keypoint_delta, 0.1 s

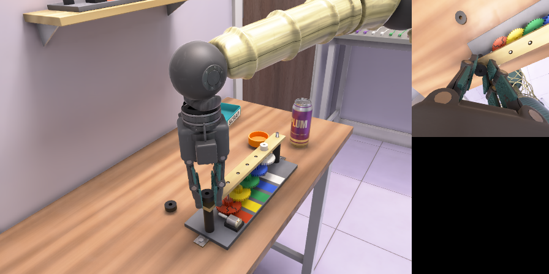R -20 378 453, 0 100 0, 99 0 13, 22. Camera 488, -3 50 87, 100 6 0

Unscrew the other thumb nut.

R501500501526501494475501505
